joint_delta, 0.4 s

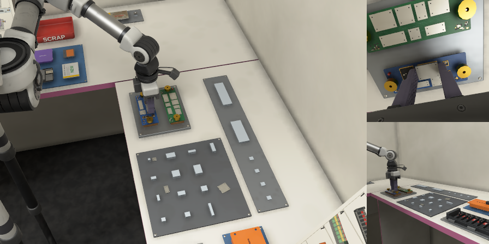R joints -79 106 109 127 88 65 -41, 597 128 36, 0 0 -100, -8 -100 0, 35. Torso joints 663. Base. Camera 389 -861 1018, 21 65 -73, 95 -31 0

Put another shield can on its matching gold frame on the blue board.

R503496507499508497496465
